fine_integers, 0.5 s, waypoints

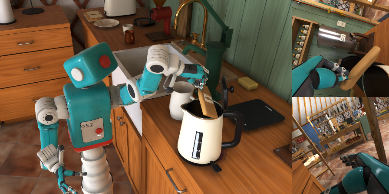R 351 -99 25, 52 83 -19, 84 -54 -4, 63, tips 10 -8 81, 14 69 82, 3 70 83, -8 70 80, -19 69 68. L 377 283 309, -16 47 -87, -48 -80 -35, 0, tips 8 -29 82, 15 -33 83, 0 -35 85, -9 -29 81, -18 -30 72. Camera 948 -125 721, -77 32 -55, 38 93 0
35115,-9895,2461,-17931,-9417,-14506,6340,983,-762,8133,1394,6941,8211,259,6984,8272,-829,7005,8028,-1857,6864,6761,37651,28280,30946,-25977,6245,3757,0,811,-2900,8239,1486,-3308,8291,45,-3506,8459,-883,-2918,8076,-1754,-3034,7221

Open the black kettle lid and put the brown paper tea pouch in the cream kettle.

35135,-9849,2460,-17935,-9418,-14503,6340,982,-761,8133,1394,6941,8211,259,6984,8273,-830,7005,8029,-1858,6864,6762,30327,32569,33180,-24952,7439,9683,0,1236,-4783,7333,1237,-2109,7797,313,-2568,7973,-804,-2779,8064,-1748,-3031,7221
